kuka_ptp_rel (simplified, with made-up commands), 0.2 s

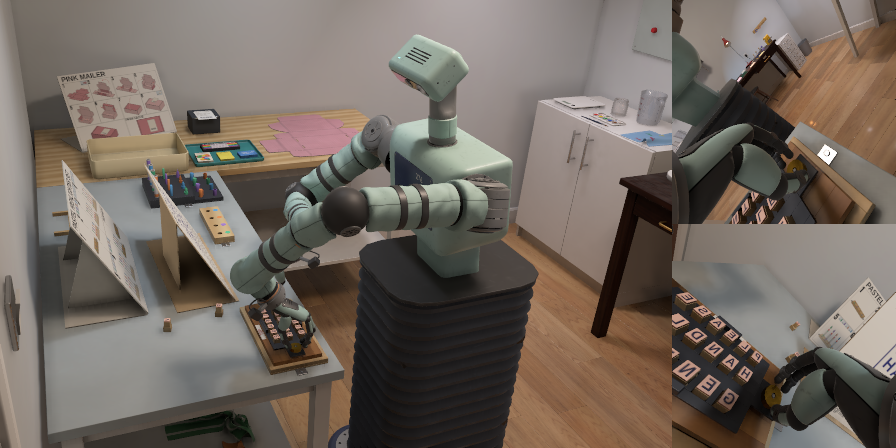R joints 41 35 -57 122 53 -122 122, 422 -95 51, 0 0 -100, 99 -14 0, 20, tips 5 23 103, 20 58 105, 5 55 104. L joints 104 24 -127 75 -58 87 5, 420 104 52, 0 1 -100, 99 -17 0, 22, tips 23 -23 104, 20 -60 106, 3 -57 105. Torso joints 248. Base. Camera 849 1285 970, -36 -82 -44, -93 37 5

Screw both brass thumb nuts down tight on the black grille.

R: PTP_REL {A1 2.97, A2 7.99, A3 -3.03, A4 2.11, A5 -3.29, A6 20.45, A7 -20.37}
R: GRIP(30.4)
R: SET_thumb({thumb_x 4.6, thumb_y -1.9, thumb_z 1.1})
R: SET_index({index_x 0.0, index_y -1.1, index_z 0.0})
R: SET_middle({middle_x 1.0, middle_y 2.2, middle_z 0.2})
L: PTP_REL {A1 -1.70, A2 5.28, A3 2.20, A4 2.41, A5 6.16, A6 -6.66, A7 13.68}
L: GRIP(29.9)
L: SET_thumb({thumb_x -6.6, thumb_y 1.8, thumb_z 1.0})
L: SET_index({index_x -0.3, index_y 2.1, index_z 0.0})
L: SET_middle({middle_x 1.0, middle_y 0.1, middle_z 0.0})
